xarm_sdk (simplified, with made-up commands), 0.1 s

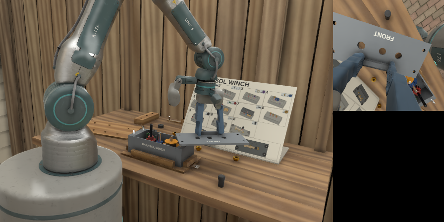R 427 -161 129, -3 3 -100, -77 64 4, 59. Base. Camera -350 -740 465, 70 67 -27, 70 -72 4
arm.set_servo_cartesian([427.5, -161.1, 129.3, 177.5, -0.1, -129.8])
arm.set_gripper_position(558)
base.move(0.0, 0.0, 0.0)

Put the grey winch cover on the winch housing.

arm.set_servo_cartesian([432.8, -120.5, 137.1, 177.1, 0.2, -142.3])
arm.set_gripper_position(421)
base.move(0.1, 0.0, 0.0)
